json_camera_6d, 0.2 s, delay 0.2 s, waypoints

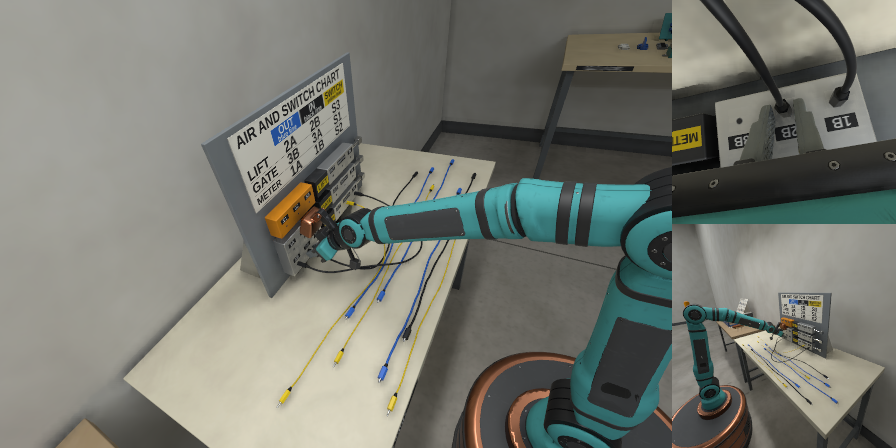R -67 80 971, -57 31 76, -49 62 -62, 22. Camera 756, -13 -75 -65
{"arm": {"position": [-0.067, 0.080, 0.971], "rotation": [0.663, 0.721, 0.200, -0.486, 0.618, -0.618], "gripper": 0.022}}

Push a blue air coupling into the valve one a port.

{"arm": {"position": [-0.039, 0.069, 0.934], "rotation": [0.669, 0.717, 0.197, -0.483, 0.621, -0.618], "gripper": 0.022}}
